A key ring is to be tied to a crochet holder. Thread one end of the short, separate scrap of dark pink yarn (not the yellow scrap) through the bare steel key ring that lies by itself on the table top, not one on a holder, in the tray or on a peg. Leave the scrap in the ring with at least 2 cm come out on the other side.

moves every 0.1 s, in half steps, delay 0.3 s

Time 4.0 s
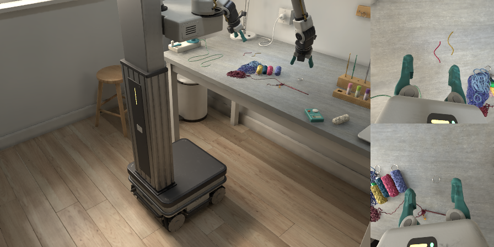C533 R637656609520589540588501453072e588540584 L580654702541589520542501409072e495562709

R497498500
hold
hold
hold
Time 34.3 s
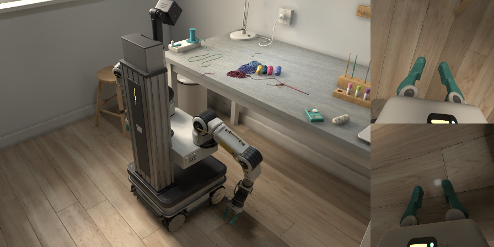C533 R550846544452580462438500578038e569733533 L403805711475593527573500569027e412682674

hold
R504502504
hold
hold
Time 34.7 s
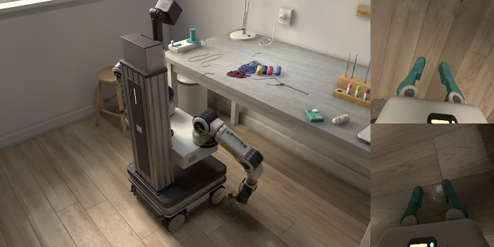C533 R556850553448574458438500578038e572741542 L403805711475593527573500569027e412682675

hold
R500502503500500500497
R500506506500500500489
R501512510
R503516511500500500484
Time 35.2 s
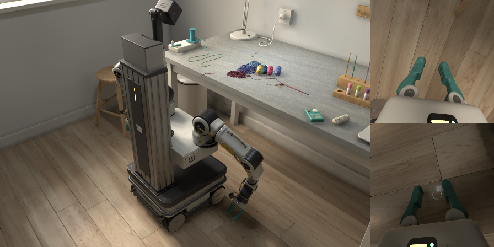C533 R556850553448574458438500578038e572741543 L403805711475593527573500569027e411682674

R501520513
R501520510
R501518507
R503512503
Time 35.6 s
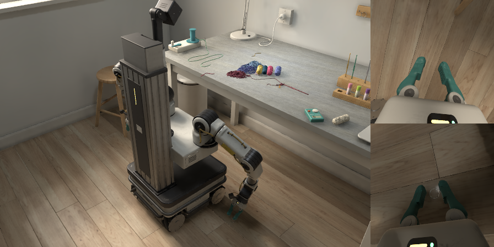C533 R557853555447574458438500579022e572743544 L403805711475593527573500569027e412682675

hold
hold
R500500500
hold
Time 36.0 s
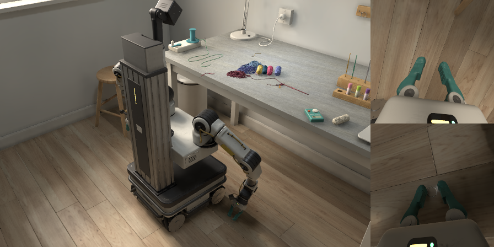C533 R557856556447574458438500579022e572747547 L403805711475593527573500569027e412682675

hold
R500502500
R499506499
R499508499
R497508500
R499508501
R500506500
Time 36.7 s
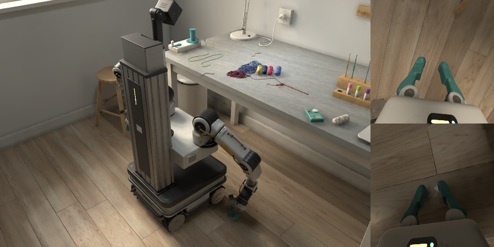C533 R557857556447574458438500579022e571747547 L403806711475593527573500569027e411682674

R500504500
R500504500
R500506500
R500506500
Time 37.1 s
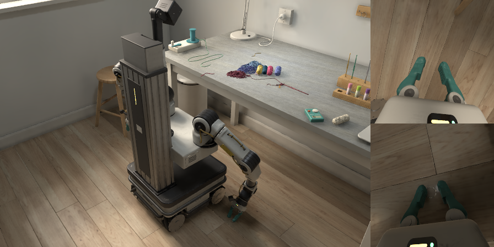C533 R557859556447574458438500579022e571749548 L403805711475593527573500569027e412682675

R500506500
R500500500
hold
hold
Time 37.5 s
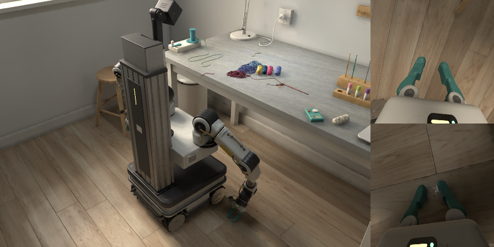C533 R557860556447574458438500579022e570750549 L403806711475593527573500569027e412682675

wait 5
R500502500
R501502499
hold
R503502497
R503502497
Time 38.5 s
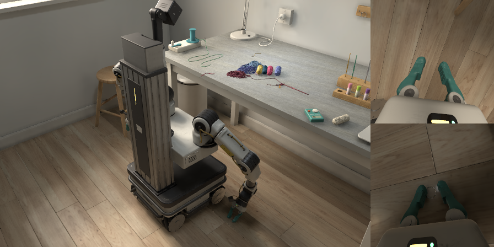C533 R557860556447574458438500579022e571750549 L403806711475593527573500569027e411682674

R503502497
hold
hold
R501502499
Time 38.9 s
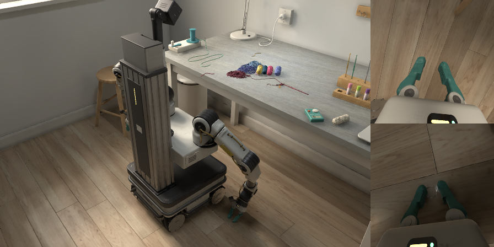C533 R557860556447574458438500579022e571750549 L403806711475593527573500569027e411682675

hold
hold
hold
hold
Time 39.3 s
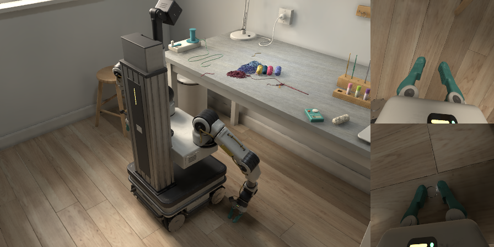C533 R557860556447574458438500579022e570750549 L403806711475593527573500569027e411682674

hold
hold
R500500497
R501500496
hold
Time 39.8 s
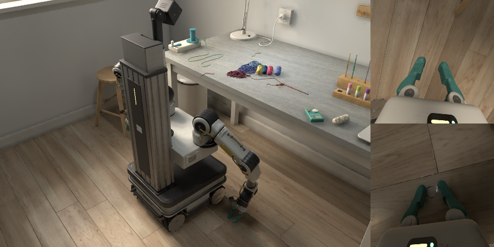C533 R557860556447574458438500579022e570750549 L403806711475593527573500569027e411682674

R501500499
hold
hold
hold
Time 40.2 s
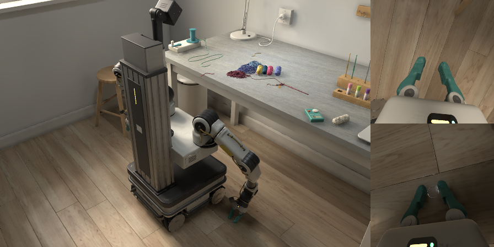C533 R558860555447574458438500579022e570750549 L403805711475593527573500569027e412682674

hold
R499496501
R497492503
R496492507
R494496508
R496500507
R499504504
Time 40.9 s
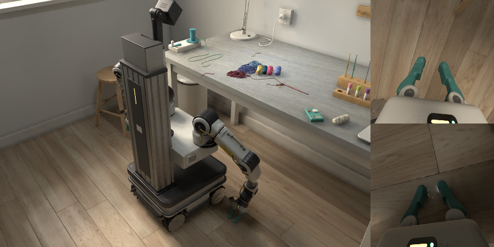C533 R557859555448574458438500579022e571749548 L403805711475593527573500569027e412682675

R499504501
R499504501
hold
R500502500
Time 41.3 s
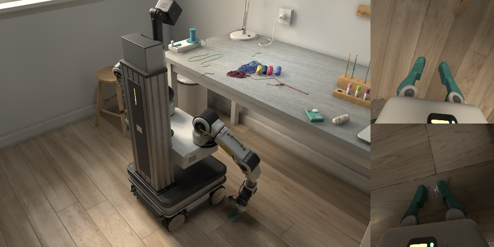C533 R557859557447574458438500579022e571749549 L403806711475593527573500569027e412682675

hold
hold
hold
hold
hold
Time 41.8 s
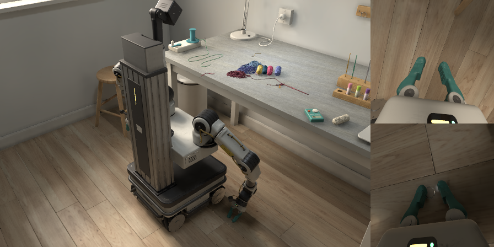C533 R556860557447574458438500578022e571750549 L403806711475593527573500569027e411682674

R501502499
R503502497
hold
hold
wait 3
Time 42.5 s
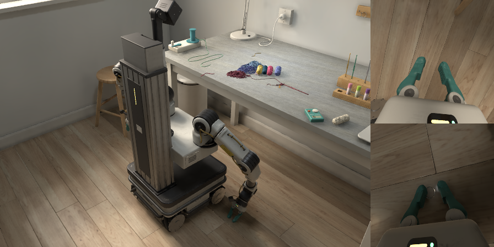C533 R557860556447574458438500579022e571750549 L403806711475593527573500569027e411682675

hold
R501500499
hold
R501502499
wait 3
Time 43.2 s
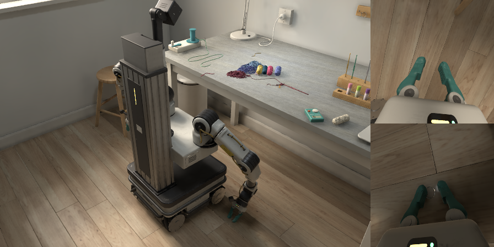C533 R557860556447574458438500579022e571750549 L403806711475593527573500569027e411682674

R500498500
R500494497
R500494497
R503496497
R504500499
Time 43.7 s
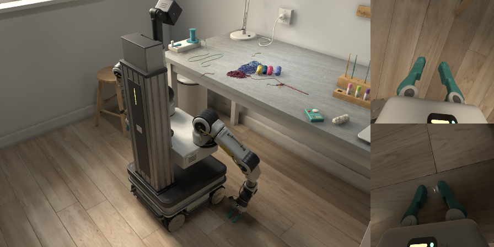C533 R557860556447574458438500579022e571750549 L403806711475593527573500569027e411682674

R501504499
R500504500
R500504500
hold
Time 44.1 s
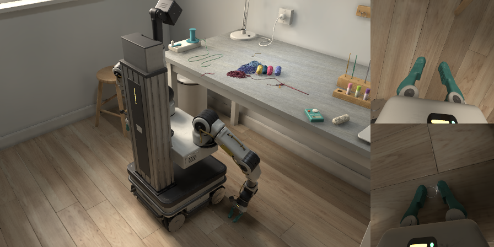C533 R558859556447574458438500579022e571749548 L403805711475593527573500569027e412682674

hold
hold
hold
hold
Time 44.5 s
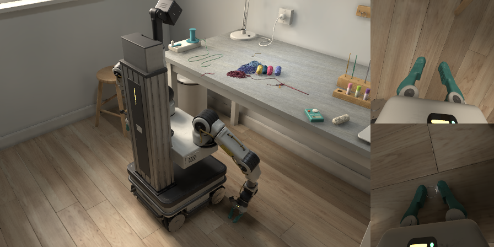C533 R558860556447574458438500579022e571750549 L403806711475593527573500569027e412682675

hold
hold
R500502500
hold
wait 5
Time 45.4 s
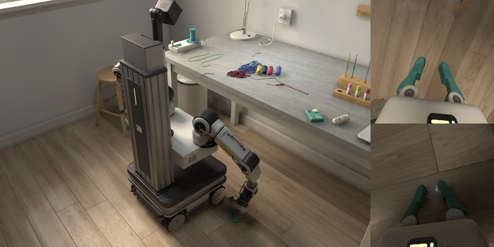C533 R558860556447574458438500579022e571750549 L403806711475593527573500569027e411682674

R501502499
hold
hold
hold
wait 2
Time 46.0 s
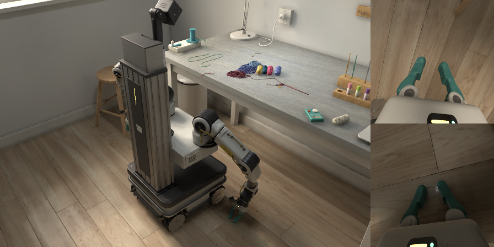C533 R558860556447574458438500579022e571750549 L403806711475593527573500569027e411682674

hold
R501502499
hold
hold
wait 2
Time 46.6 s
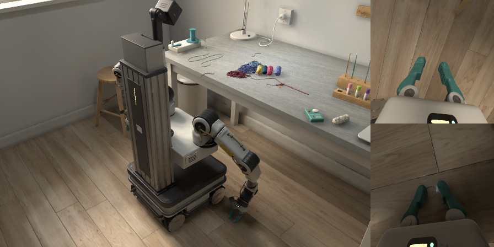C533 R558860555447574458438500579022e571750549 L403806711475593527573500569027e411682674

hold
hold
R501502499
hold
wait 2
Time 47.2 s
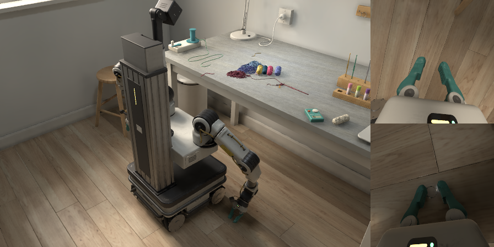C533 R558860555447574458438500579022e571750549 L403806711475593527573500569027e411682674

hold
hold
hold
R500502497
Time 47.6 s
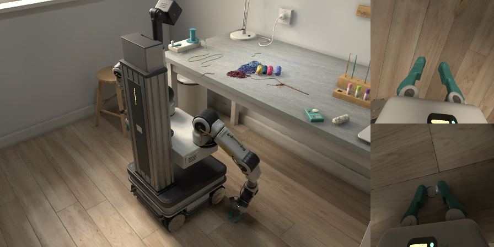C533 R558860555447574458438500579022e571750549 L403806711475593527573500569027e411682674

hold
hold
hold
R500502500
hold
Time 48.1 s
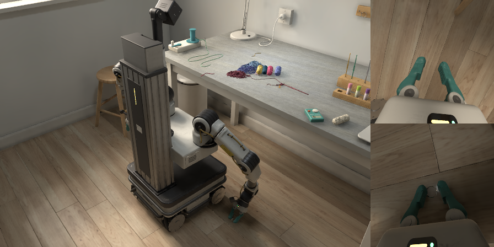C533 R558860555447574458438500579022e571750549 L403806711475593527573500569027e411682674

hold
hold
R501502499
hold
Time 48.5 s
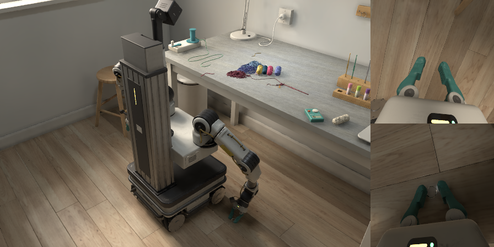C533 R558860555447574458438500579022e571750549 L403806711475593527573500569027e412682675

R500502500
hold
hold
hold
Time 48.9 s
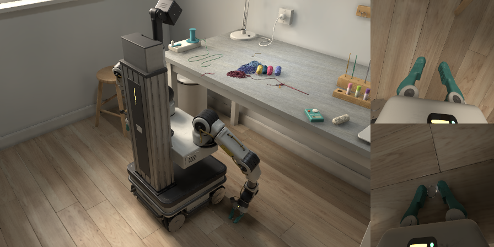C533 R558860555447574458438500579022e571750549 L403806711475593527573500569027e411682674

R500502500501500499495
hold
hold
hold
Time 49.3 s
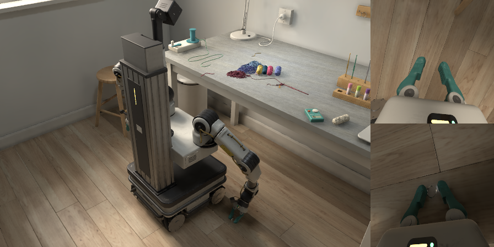C533 R558860555447574458438500579022e571750549 L403806711475593527573500569027e411682674

R499502501501500501500
R499502501501500501497
R499502501
R499504501
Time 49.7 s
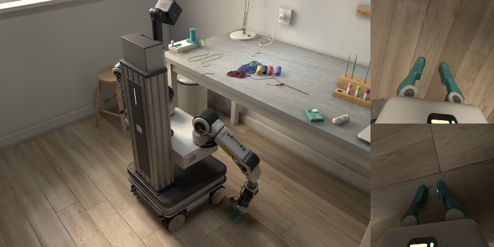C533 R558860555448575458438501579018e571749549 L403806711475593527573500569027e411682674

hold
hold
hold
hold
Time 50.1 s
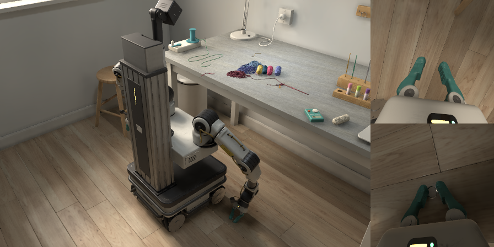C533 R558860555448574458438500579016e571749549 L403806711475593527573500569027e411682674

hold
hold
hold
hold
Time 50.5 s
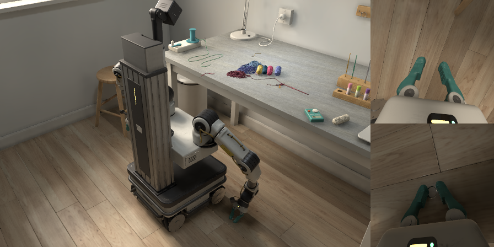C533 R558860555448574458438500579016e571749549 L403806711475593527573500569027e411682674

R500504500
hold
hold
hold
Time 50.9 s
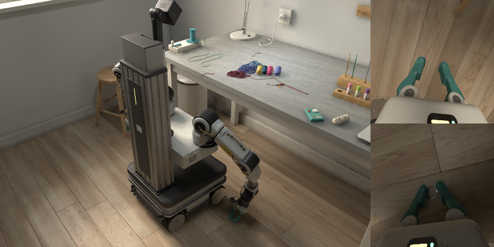C533 R558860555448574458438500579016e571749549 L403806711475593527573500569027e411682674

hold
hold
hold
R501504499
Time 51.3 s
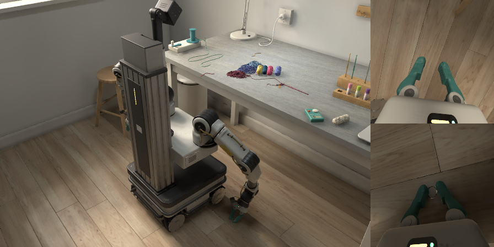C533 R558860555447574459438500579015e571749549 L403806711475593527573500569027e411682675

hold
hold
hold
hold
R500502500
